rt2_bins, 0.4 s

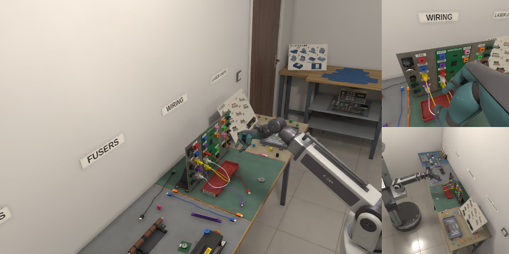R 636 -215 1164, 46 39 -80, 65 -76 0, 10, tips 15 27 122, 15 68 123, 6 36 87, -9 31 78, -18 32 70. Base. Camera 373 1015 1964, 34 -81 -47, -93 -35 -6

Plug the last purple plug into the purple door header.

0 118 130 112 130 128 185 227 128 128 128 128 128 128 128 128 128 128 128 128 128 128 128 128 128 128
